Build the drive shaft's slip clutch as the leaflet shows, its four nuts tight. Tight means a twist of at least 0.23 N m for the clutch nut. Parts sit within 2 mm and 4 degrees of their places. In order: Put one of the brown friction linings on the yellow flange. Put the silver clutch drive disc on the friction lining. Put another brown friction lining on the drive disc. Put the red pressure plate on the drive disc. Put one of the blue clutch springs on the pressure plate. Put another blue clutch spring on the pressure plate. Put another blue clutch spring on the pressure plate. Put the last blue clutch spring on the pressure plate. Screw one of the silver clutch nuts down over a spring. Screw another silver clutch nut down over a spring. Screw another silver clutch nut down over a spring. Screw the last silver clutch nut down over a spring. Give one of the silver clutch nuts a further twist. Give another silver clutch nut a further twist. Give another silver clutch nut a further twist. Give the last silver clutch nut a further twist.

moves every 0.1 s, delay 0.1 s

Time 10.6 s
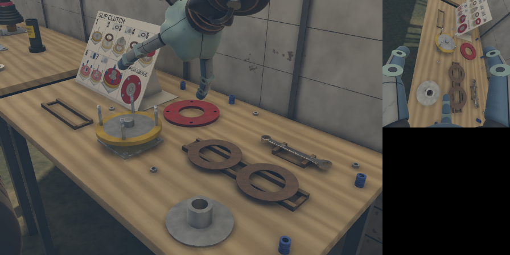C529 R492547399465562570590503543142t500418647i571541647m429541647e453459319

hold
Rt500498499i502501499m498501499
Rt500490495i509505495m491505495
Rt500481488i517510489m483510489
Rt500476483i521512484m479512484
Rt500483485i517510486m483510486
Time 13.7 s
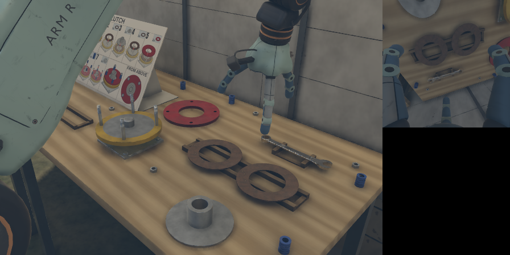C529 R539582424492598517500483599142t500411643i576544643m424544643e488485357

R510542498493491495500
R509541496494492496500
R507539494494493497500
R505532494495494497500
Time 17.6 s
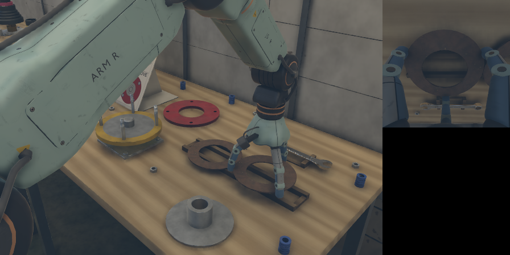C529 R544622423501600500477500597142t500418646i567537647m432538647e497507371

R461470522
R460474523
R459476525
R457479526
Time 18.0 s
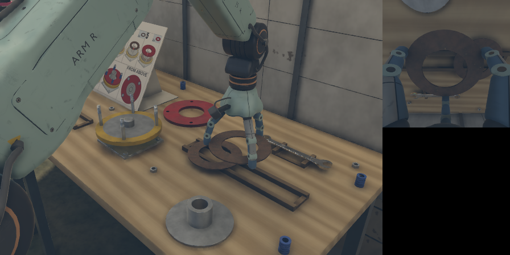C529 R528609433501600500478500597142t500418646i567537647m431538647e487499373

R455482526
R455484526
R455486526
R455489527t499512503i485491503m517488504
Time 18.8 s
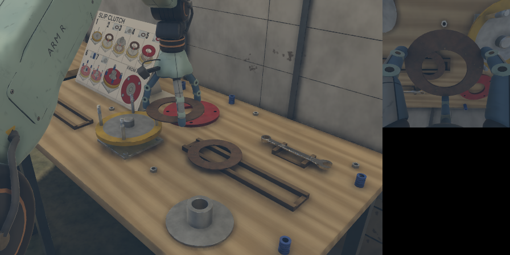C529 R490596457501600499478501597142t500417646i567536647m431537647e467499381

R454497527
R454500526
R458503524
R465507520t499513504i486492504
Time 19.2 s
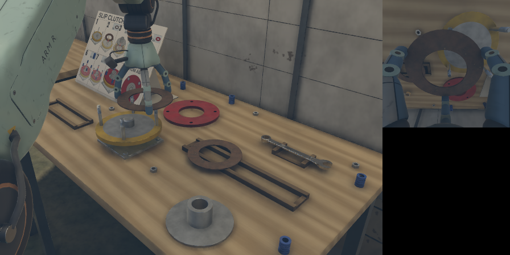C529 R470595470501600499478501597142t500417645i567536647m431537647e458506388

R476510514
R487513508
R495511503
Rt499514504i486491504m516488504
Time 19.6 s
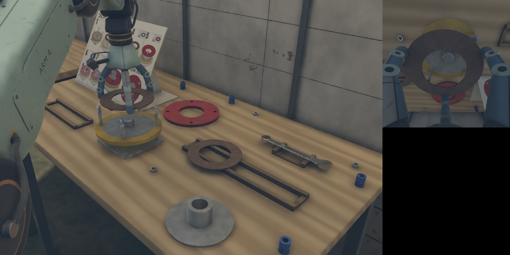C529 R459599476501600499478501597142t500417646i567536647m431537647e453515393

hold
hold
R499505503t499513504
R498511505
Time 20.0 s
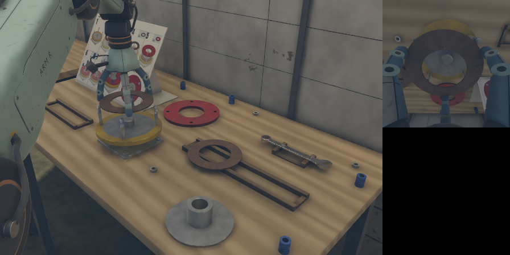C529 R458600477501600500477500597142t500417646i568536647m431537647e452516393

R498512504
R499509502
R500514500t499514504m515488504
R500520500
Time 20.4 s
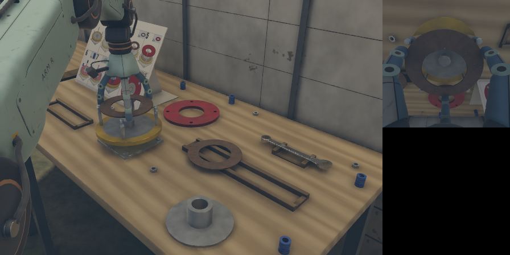C529 R458605478501600500477500597142t500417646i568536647m431537647e452520395

R500524500t499514504i487492503
R500523500t499513504
R501518500t499513504
R501512500t499514504
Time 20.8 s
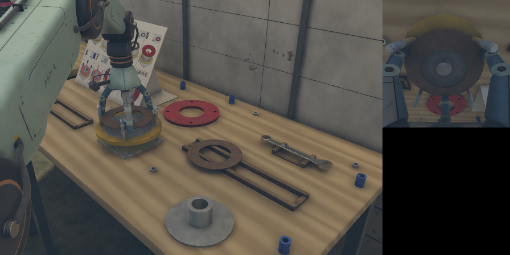C529 R458614478501600500477501597142t500417645i568536647m431536647e452524396

R500505500t499514504
Rt499514504
Rt499514504
Rt499514504
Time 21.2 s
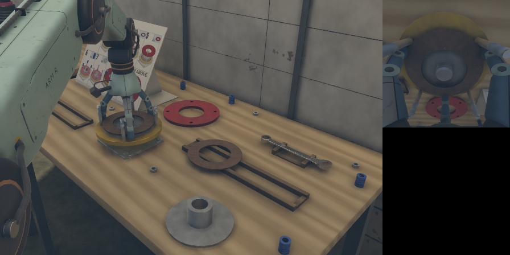C529 R458617478501600500477500597142t500416646i568536647m431537647e452526397

Rt499510504i491494503m512491504
Rt500503501i497498501m504497501
Rt500499500i501501500m499501500
Rt500497499i503502500m497502500
Rt500495498i504503499m496502499
Ri506505498m495504498
Rt500499499i504504498m497504498
Rt500502500i502503498
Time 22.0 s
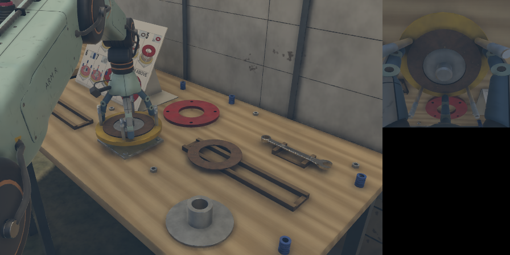C529 R458617478501600500477500597142t500412644i572539646m426539646e452526397

hold
Rm500501500
R500499500
R500490500t500500501
R500479500i500501500m501500500
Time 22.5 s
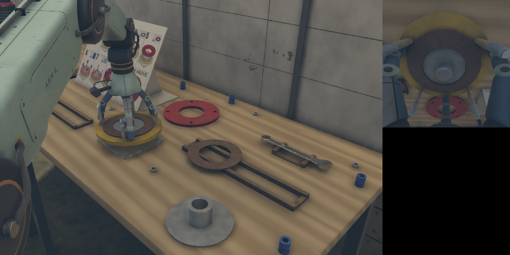C529 R458617478501600500477500597142t500413644i574542644m425543644e452526397

R500469500
R501464498501500499500t500508502i497498502m507496502
R506465491505500499500t500514502i491495502m511494502
R511471481509500499500i491495502m508495501
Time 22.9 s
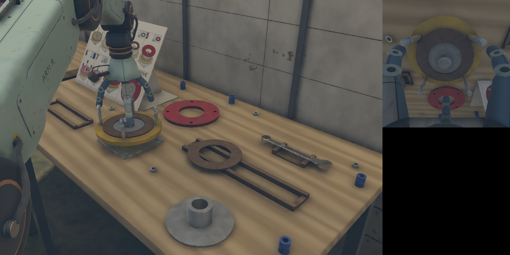C529 R458605478501600501477500597142t500415645i574543645m427542645e452519394

R517479470514500498500i489494501m512494500
R521486462518500497500t500507500i489494500m511494500
R526490454519500497500t500507500i490494500m511494500
R530493447518500497500t500506500i490494500m511493500
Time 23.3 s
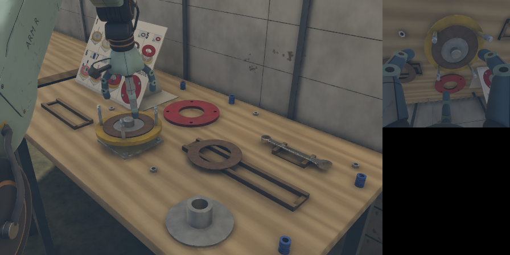C529 R465595467505598521477480595123t500429647i560535647m442534646e455492378

R533496442513500497500t500506500i489494500m511493500
R534497440506500497500t500506500i489494500m510494500
R534500442500500497500t500508500i491495500m505497500
R534503443495501497500t500509500i496497500m504498500
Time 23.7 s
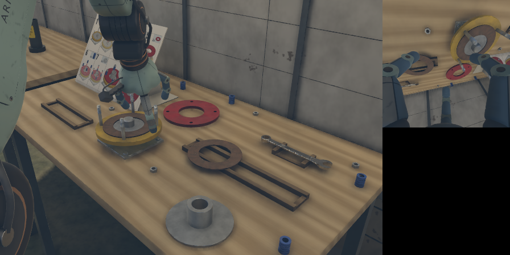C529 R478592443510591541475463589097t500438647i548528647m454526646e459474357

R534508444491501499500t500509500i497498500
R534513445488501501500t500505500i499499500m501500500
R534520446484500503500t500501500i493496500m506497500
R533526449480500505500t500501500i499500500m501500500
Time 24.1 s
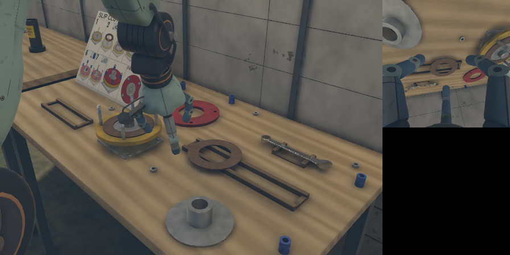C529 R492595417511594532476472593084t500448647i543525647m458524646e463469347

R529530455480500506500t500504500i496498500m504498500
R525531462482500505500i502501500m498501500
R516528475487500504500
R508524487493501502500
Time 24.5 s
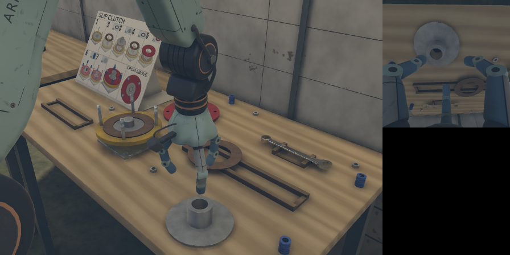C529 R504607396503600506477495597078t500451647i540523647m461523646e473474351

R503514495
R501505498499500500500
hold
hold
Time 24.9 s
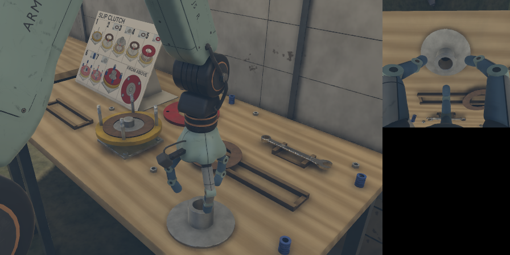C529 R506614392500600500477500597080t500451647i541524647m459524646e477478355

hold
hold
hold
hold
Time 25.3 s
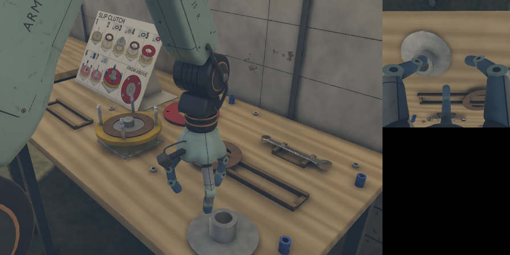C529 R506614392500600500477500597080t500451647i541524647m459524646e477478355

hold
R500490500
R503481498
R514481488
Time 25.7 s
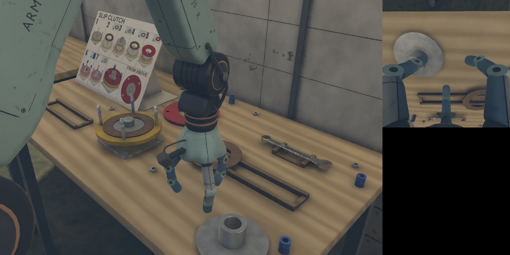C529 R506612392500600500477500597080t500451647i541524647m459524646e476477354

R526488478
R533500471
R533511472
R522517482
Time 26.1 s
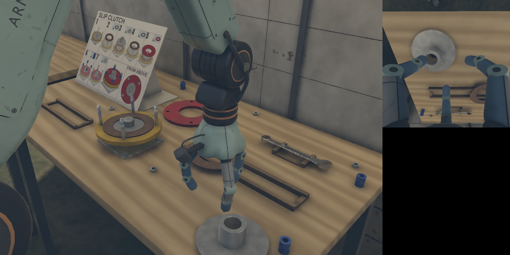C529 R515607384500600500477500597080t500452647i541524647m459524646e479474348

R509518493499500499500
R502512498
hold
hold
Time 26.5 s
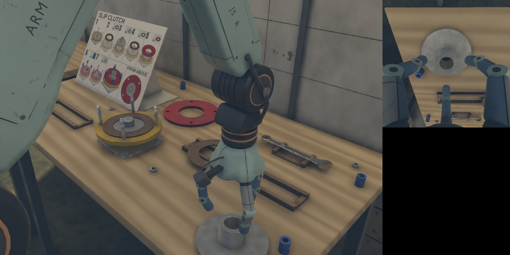C529 R521614379500600499477501597080t500452647i541524647m459524646e484478349

R499500500
R499502500t500505500i496498500m504497500
R500509500
R500517499t500505500i496497500m504498500
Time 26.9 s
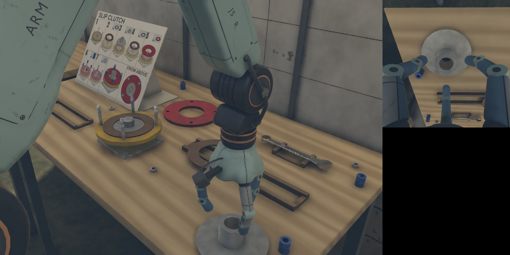C529 R521614378501600499477501597079t500453647i541524647m459524646e484478350

R500521499t500501500i499499500m501500500
R500521500t500508498i491495498m509495498
R500517500t500503500i497499500m503498500
R500514500t500510498i488494498m511493498
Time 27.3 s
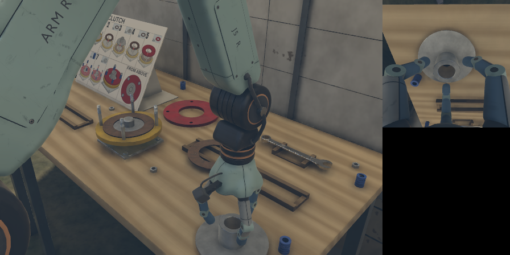C529 R521622378501600499477501597068t500458646i536521646m464521646e489483354

R500507500t500499501i502501501m498501501
R499502500
hold
R500500500t500505500i496498500m504498500
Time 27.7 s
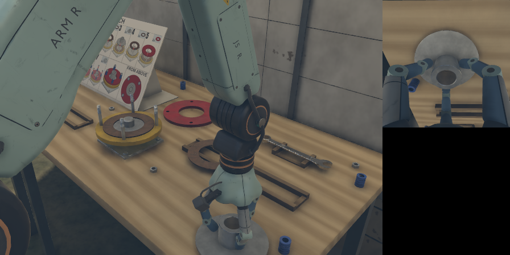C529 R521626378501600499477501597060t500462646i533519646m467519646e490485355

Rt500505500i496497500m504498500
Rt500505500i496497500m504498500
Rt500505500i496497500m504498500
Rt500505500i496498500m504498500
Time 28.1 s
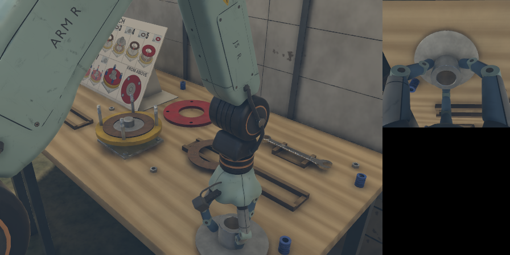C529 R521626378501600499477501597054t500466647i530517647m470518646e490485355

Rt500501500i495498500m499500500
Rt500506498i493496498m507496498
Rt500517494i480489492m520488492
Rt500526489i470482483m532482484
Rt500528487i468481481m533481481
Rt500527488
hold
hold
Rm532482482
hold
hold
R500499501
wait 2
R500491501
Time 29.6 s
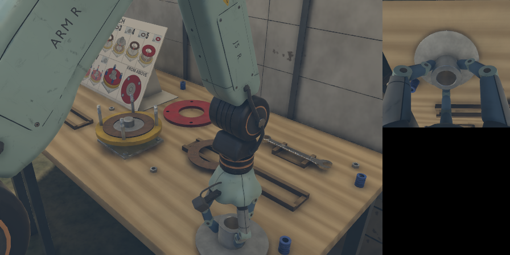C529 R521626378501600499477501597047t500469646i527515646m472516646e490485355

R499482502
R494472509
R487463518
R481461528
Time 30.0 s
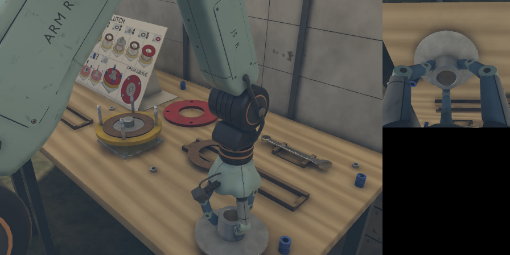C529 R520620380501600499477501597047t500469646i527515646m472516646e487482353

R477464534
R474467538
R473470539
R472472541501500501500t500526488i467483481m532481482
